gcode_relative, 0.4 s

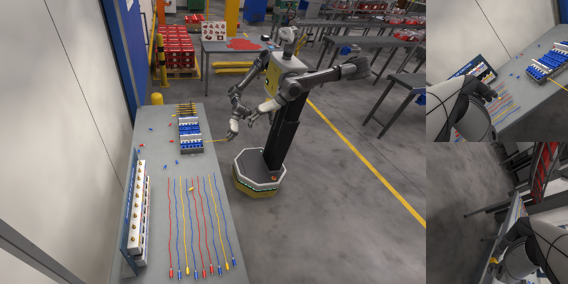R 490 278 61, 48 0 -88, 0 100 0, 0, tips 17 39 134, 18 62 135, 7 47 76, -11 38 69. L 404 540 404, 0 0 -100, -100 0 0, 104, tips 9 10 133, 25 -112 135, 6 -113 135, -11 -113 131. Base. Camera 834 1369 1066, -16 -72 -68, -99 16 5

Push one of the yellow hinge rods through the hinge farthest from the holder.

T1 G91 G1 X9.0 Y-0.9 Z-1.8 A0.2 B-0.6 C-0.5 S0.0
T2 G91 G1 X0.2 Y0.3 Z-0.2
